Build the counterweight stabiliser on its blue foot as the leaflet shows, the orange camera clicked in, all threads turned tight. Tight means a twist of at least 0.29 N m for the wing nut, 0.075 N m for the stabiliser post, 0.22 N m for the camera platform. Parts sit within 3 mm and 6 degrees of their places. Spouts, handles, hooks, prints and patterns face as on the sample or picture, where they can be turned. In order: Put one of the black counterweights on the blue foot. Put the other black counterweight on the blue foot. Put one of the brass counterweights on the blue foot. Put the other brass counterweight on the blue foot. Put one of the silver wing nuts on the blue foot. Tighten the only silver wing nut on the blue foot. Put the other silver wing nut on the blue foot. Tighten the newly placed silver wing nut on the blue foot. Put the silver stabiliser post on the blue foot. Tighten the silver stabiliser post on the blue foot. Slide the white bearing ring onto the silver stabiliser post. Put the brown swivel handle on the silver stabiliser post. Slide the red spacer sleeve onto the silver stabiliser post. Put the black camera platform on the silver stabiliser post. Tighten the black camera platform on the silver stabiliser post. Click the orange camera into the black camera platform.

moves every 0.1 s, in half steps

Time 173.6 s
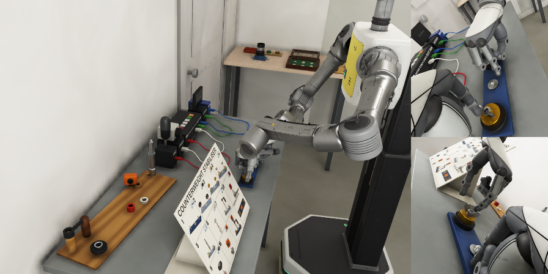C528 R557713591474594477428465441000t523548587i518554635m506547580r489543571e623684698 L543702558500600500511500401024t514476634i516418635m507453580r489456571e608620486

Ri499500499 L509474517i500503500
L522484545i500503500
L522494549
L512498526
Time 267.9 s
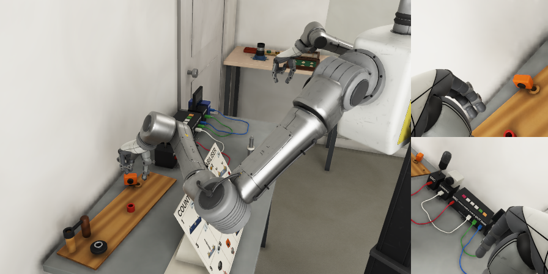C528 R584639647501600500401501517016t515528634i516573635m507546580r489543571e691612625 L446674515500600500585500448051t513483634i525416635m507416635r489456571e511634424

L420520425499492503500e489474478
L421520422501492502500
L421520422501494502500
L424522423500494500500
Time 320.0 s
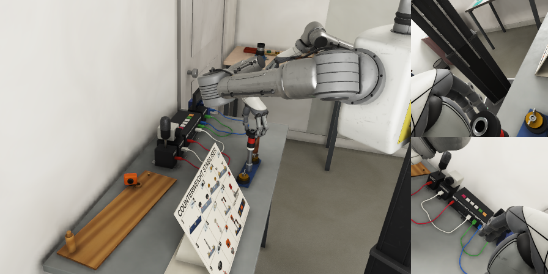C528 R585639648501600500401501517104t509490633i526612635m507612635r489543571e691612625 L549670585500600500436501577047t513482634i527419636m506420636r489453560e509603527

L499478496t500503500i499499500m500499500
L499466496t499505500i499494500m500494500r500501502
L499462496t499508500i500489499m501489499r500503506
L501474496t499505500i500492500m501492500r500503507
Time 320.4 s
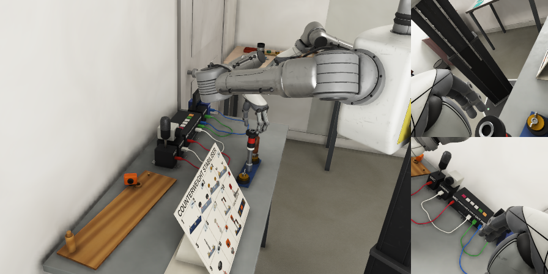C528 R584639648501600500401501517104t509490633i526612635m507612635r489543571e691612625 L548664585500600500436500577058t512488634i526413636m506413635r489454563e507600527

L501488497t500501500r500502507
Lt500499500r500501505
hold
Lr500500502
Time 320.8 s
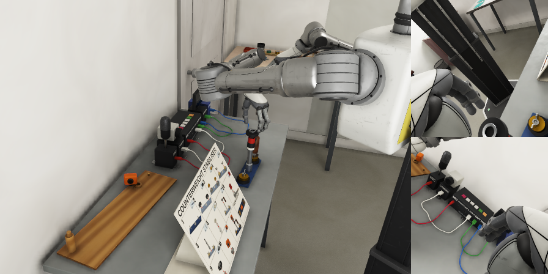C528 R585639648501600500401501517104t509490633i526612635m507612635r489543571e691612625 L549663586500600500436501577063t512489634i526409636m507409636r489457570e507599527

Lt500501500i499498500m500503499
Lt499507501i497491501m499519491
Lt498515501i494484500m498536473
Lt497518499i493483498m500536456
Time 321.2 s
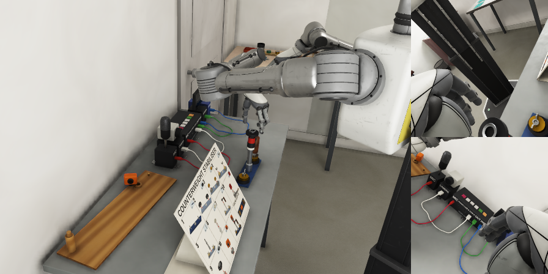C528 R585639648501600500401501517104t509490633i526612635m507612635r489543571e691612625 L549663585500600500436501577067t510501635i521396636m504440616r489457571e507599527

Lt498513498i494489498m503522458
hold
hold
Lm500500496
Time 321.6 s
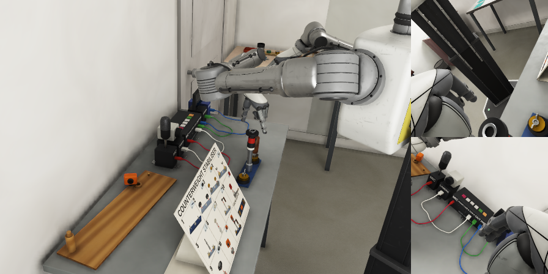C528 R585639648501600500401501517104t509490633i526612635m507612635r489543571e691612625 L549663586500600500436501577073t509510633i517388634m507453582r489457571e507599527

Lm500500498
hold
Rt501505501i500494501m500497500 L500492494502496499500t501495501i500507501
R499496496t501508501i500491501m500493500 L503478489502488499500t501492501i499510501
Rt502511500i500489500m500490500 L502462480500480500500t502490500i500512500
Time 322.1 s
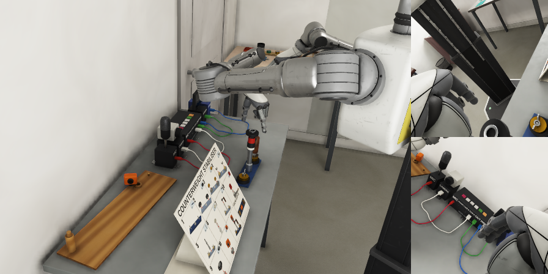C528 R585639648501600500401501517097t509495634i526606636m507609635r489543571e691612625 L549661585501600500433500574065t509505634i516395635m507453580r489457571e506599526

R501496496t502510500i500490500m500490500 L502448474499470498500t502490500i500510500
Rt502509500i500496500m500490500 L502444472499462498500t501491500i500510500
Rt501504500i500496500m500495500 L501448470499460498500t502490500i500510500e461480456
Rt501503500i500496500m500495500 L499456471500460500500t502490500i500511500
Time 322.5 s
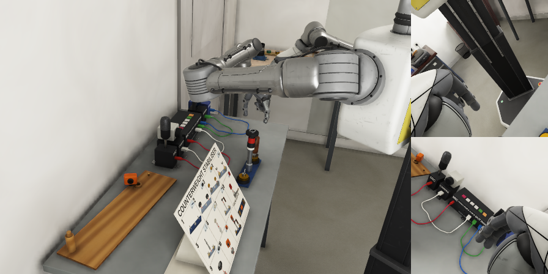C528 R585639648501600500401501517075t511506634i526597636m507597635r489543571e692612625 L549650580501600500417500556045t511493634i516409635m507453580r489457571e498595517

Rt500504500i500497500m500498500 L497464471500460500500t502490500i500511500
Rt500501500m500499500 L495472472499460498500t502490500i500511500
Rt500503500i500498500m500498500 L494478473499460498500t502491500i500510500
Rt500499500i500499500m500499500 L492482475499460498500t501492500i500510500
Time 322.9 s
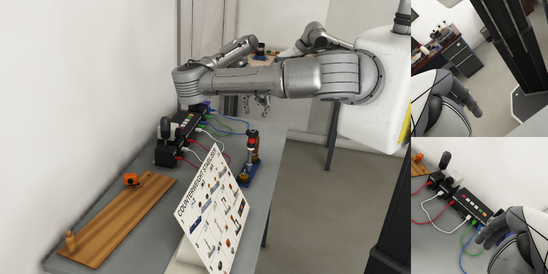C528 R585639648501600500401501517070t512508634i526594636m507595635r489543571e692612625 L549645575500600500406500533028t513482634i516421635m507453580r489457571e491593506

L492488475499460498500t501493500i500505500
Rt500499500 L495492477499462498500t501492500i500505500
L493496477502462499500t500499499i500504499
L493500479502460499500t500501500i500501500e481496447
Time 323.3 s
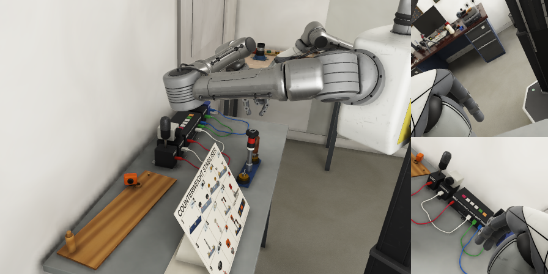C528 R585639648501600500401501517070t512508634i526593635m507594635r489543571e692612625 L547643571501600500400501502014t515472634i517430635m507453580r489457571e486593495

L492504480500460500500t500499500i499500500
L492506480500462500500
L492510482500462500500t501496500
L493512483502460499500t500496499i501505499
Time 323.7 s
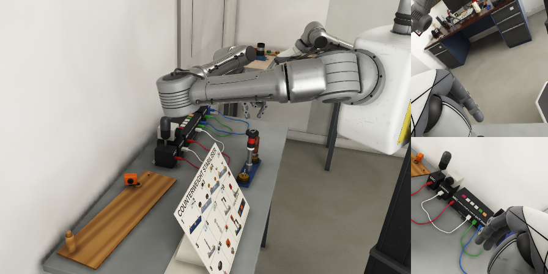C528 R585639648501600500401501517070t512508634i526593635m507594635r489543571e692612625 L546644567500600500403500477014t515472634i516429635m507453580r489457571e483593484

L493516483502460499500t500500501i500501500
R498502488500498500500 L493518483499460498500t499500500i500501500
R499514469500494500500 L493520485500462500500t500494499i501505499m500500499r500500499
R495528445500488500500 L494522487502462499500t500499500i500499500m499500500r499500500
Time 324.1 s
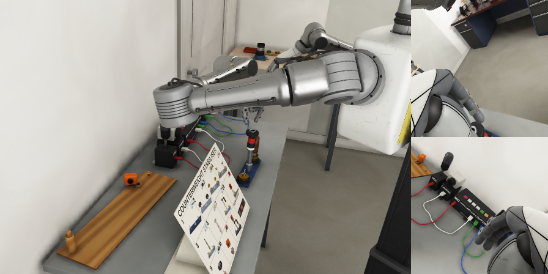C528 R584639646501600500401501516070t512508634i526593635m507594635r489543571e692613624 L544647565501600500414501449011t515470634i516431635m507453580r489457571e482596475

R487534418500478500500 L496524489502460499500r500500501
R478532402500470500500 L494528489500460500500m500500501r500500501
R471524400500466500500 L495530491500460500500
R466516406500464500500 L495532491500462500500
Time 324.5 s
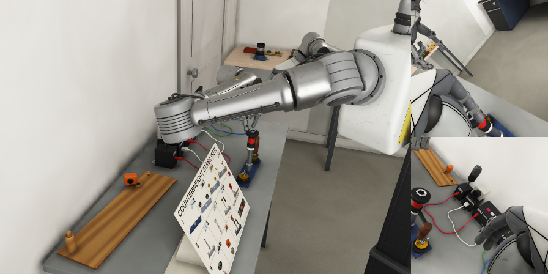C528 R580647627501600501400501496070t512508634i526593635m507594635r489543571e689618622 L542654563501600500434501425011t515469634i517431635m507453581r489457572e484603467

R464508413500462500500 L496534493501462502500
R465502423498460501500 L496534495501460502500
R468500430498460501500 L499534496502460499500
R475498447498468501500 L499530496502468499500
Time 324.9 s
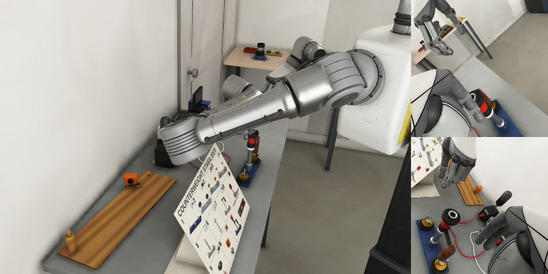C528 R573648611501600501405501468070t512508634i526593635m507594635r489543571e680620624 L541661562501600500458501409011t515469634i517431635m507453581r489457572e489615461

R489498472 L499516496501482502500
hold
R502498499500500500500
R502498499
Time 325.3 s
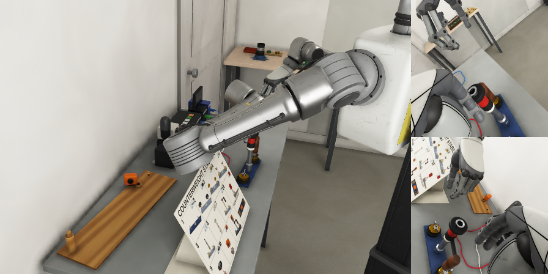C528 R571648607501600501408501462070t512508634i526593635m507594635r489543571e677620624 L541663562501600501466501406011t515469634i517431635m507453581r489457572e491619460

hold
hold
R501498496
hold
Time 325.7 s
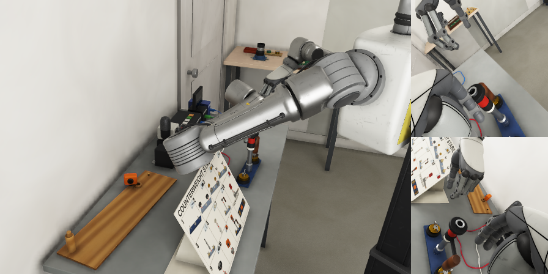C528 R571648607501600501408501462070t512508634i526593635m507594635r489543571e677620624 L541663562500600501466501406011t515469634i517431635m507453581r489457572e491619460

hold
hold
R488500476500484500500 L502516499500484500500
R476500457500468500500 L500532500500468500500
R472498450500462500500 L499542498500462500500
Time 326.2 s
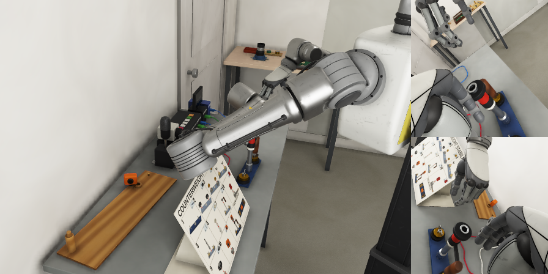C528 R569648603501600501412501452070t512508634i526593635m507594635r489543571e673619625 L541666562501600500476500403011t515469634i517431635m507453581r489457572e494624459

R472496452500462500500 L498542501500460500500
R474498456500462500500 L501544502500460500500
R475498460498462501500 L503546503501460502500
R477500465498462501500 L504548505501460502500
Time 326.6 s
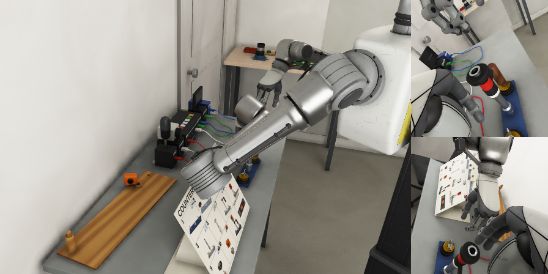C528 R562648594500600501429501429070t512508634i526593635m507594635r489543571e662618626 L540676563501600500504500400011t515469634i517431635m507453581r489457572e504637458

R480500469500462500500 L504548505501460502500
R480500471500462500500 L504548505500460500500
R481500472500462500500 L504548507500460500500
R481502474498462501500 L505550509501460502500
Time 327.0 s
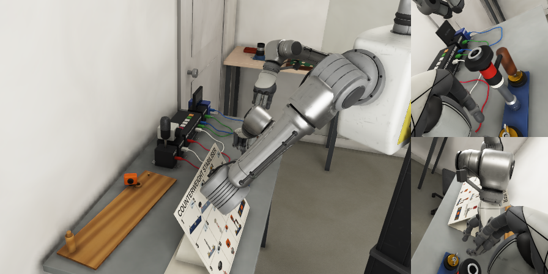C528 R558649588500600501452501413070t512508634i526593635m507594635r489543571e651616626 L541686564501600500532500405011t515469634i517431635m507453581r489457572e517649458

R483504478500462500500 L507550510501460502500
R486506481500462500500 L507548508501464502500
R486506483500462500500 L507542508501468502500e547528517
R487504485500462500500 L506530506501476502500
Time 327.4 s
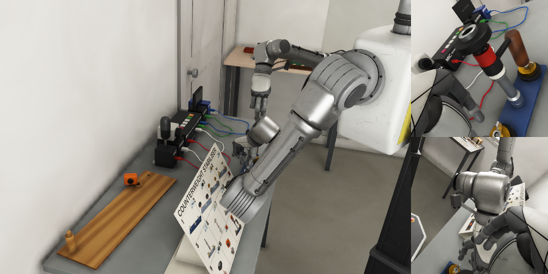C528 R554650584500600501478500403070t512508634i526593635m507594635r489543571e640614625 L541696566501600500556500417011t515469634i517431635m507453581r489457572e529657461

R488506487500462500500 L505518503500484500500
R488508489500462500500 L502508499
R489510493500462500500
R492510494500462500500
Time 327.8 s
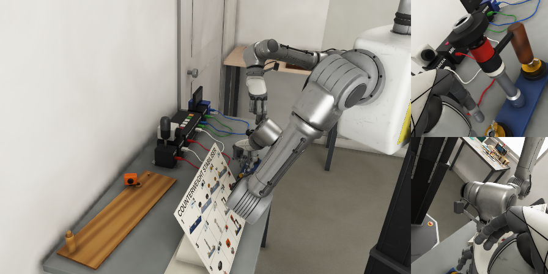C528 R552652582500600500506500400070t512508634i526593635m507594635r489543571e631612623 L542699567501600500562500421011t515469634i517431635m507453581r489457572e532659462

R492512496500462500500
R493510498502462499500
R496512499502462499500
R496514501500462500500e459478490
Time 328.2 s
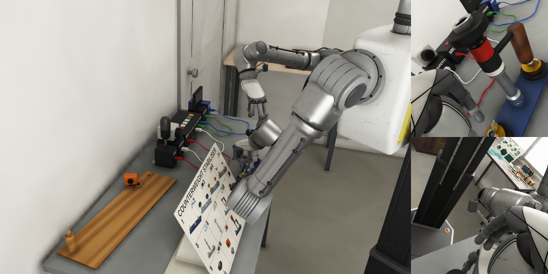C528 R550655582500600500533500406070t512508634i526593635m507594635r489543571e622611620 L542699567501600500562500421011t515469634i517431635m507453581r489457572e532659462

R497516503500462500500e461466496
R497516505502462499500e461456497
R499516504502462499500e461452497
R500514506500466500500e465456496
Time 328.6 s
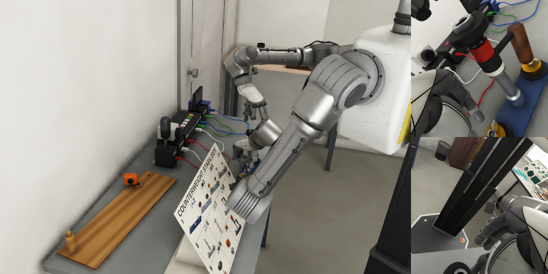C528 R549659583500600500558500418070t512508634i526593635m507594635r489543571e615602619 L542699567501600500562500421011t515469634i517431635m507453581r489457572e532659462

R500512508500470500500e470472493
R502510506500478500500e479484492
R503506503500486500500e486488494
R503502501500492500500
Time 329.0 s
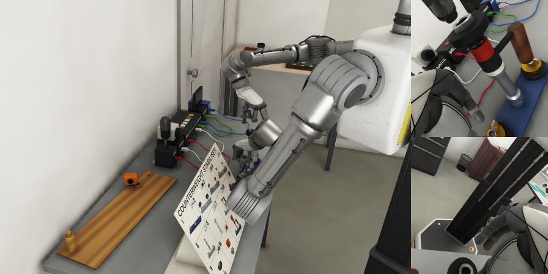C528 R549661585500600500571500429070t512508634i526593635m507594635r489543571e611598618 L542699567501600500562500421011t515469634i517431635m507453581r489457572e532659462

hold
L502500499
hold
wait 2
L503498501
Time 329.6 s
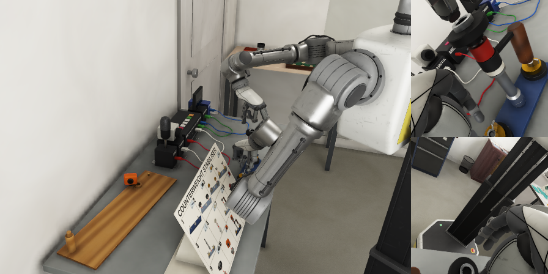C528 R549662585500600500572500431070t512508634i526593635m507594635r489543571e610597618 L542699567501600500562500421011t515469634i517431635m507453581r489457572e532659462

R504496501
hold
R502498499
hold
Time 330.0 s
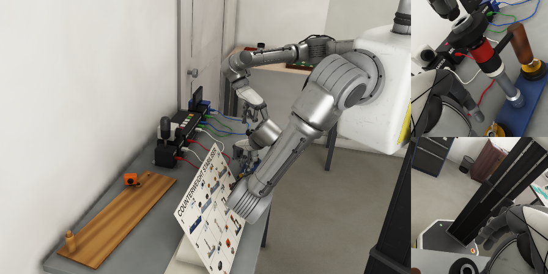C528 R549661585500600500572500430070t512508634i526593635m507594635r489543571e610597618 L542699567501600500562500421011t515469634i517431635m507453581r489457572e532659462

L502498499
L502502499t501496500i500502500
L499510498t501494500i500504500
L497518499
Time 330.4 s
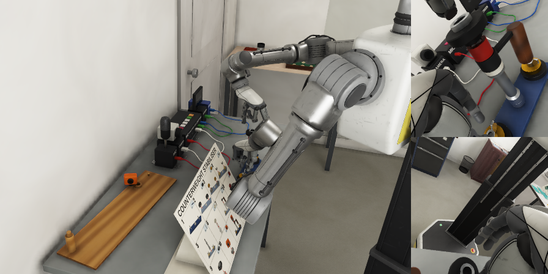C528 R549661585500600500572500430070t512508634i526593635m507594635r489543571e610597618 L542700567501600500562500421007t516466634i517432635m507453581r489457572e532659462

L499526498t501496500i500504500
L501528497t500496500i500504500
L501520497t500496500i500504500
L502514499t500498500i500504500
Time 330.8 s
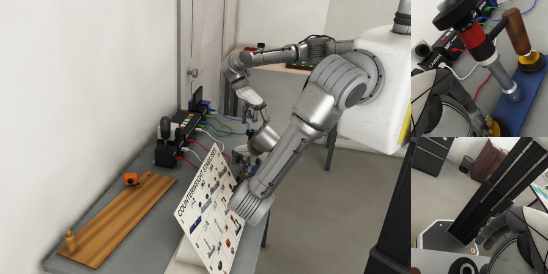C528 R549661585500600500572500430070t512508634i526593635m507594635r489543571e610597618 L541705567501600500562500421001t516462635i517436636m507453581r489457572e533659461

L502516499t500496499i500504499m500500499r500500499
L500516500t501491497i501508497m500500497r500500498
L499512498t502487496i502510497r500500497
Lt502486496i502511497m500500496r500500497
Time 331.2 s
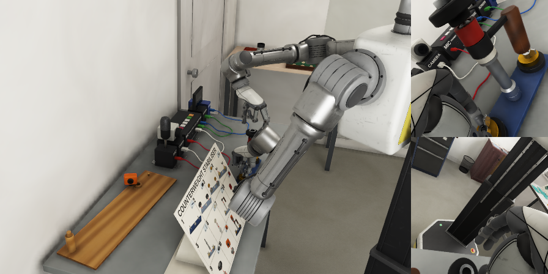C528 R549661585500600500572500431070t512508634i526593635m507594635r489543571e610597618 L541706567501600501562500421002t516463635i517437636m507453578r489457570e534659461

Lt502486496r500500497
L501512497t502484496i502512496m500500497r500500497
R502506499t501503500i500497500m500496500 L501514497t502483495i502513495m500500497r500500497
R500518500501500502500t501507500i500493500m500493500 L501518497t502482495i502514495m500500497r500499497
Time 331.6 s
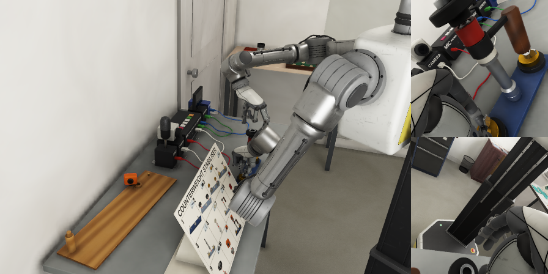C528 R549661585500600500572500431069t512508634i526593635m507594635r489543571e610598618 L541706567501600501562500421002t516463635i517437636m507453575r489457566e534659461

R501528502t502510500i500490500m500490500 Lt502481494i503516494m500500497
R501532502t502511500i500489500m500490500 L501520497t502480494i503517494m500500497r500499498
R501530502t502510500i500489500m500489500 Lt502479493i503518493r500499498
R500522500t501508500i500495500m500495500 Lt502478492i503519492m500499498r500499498
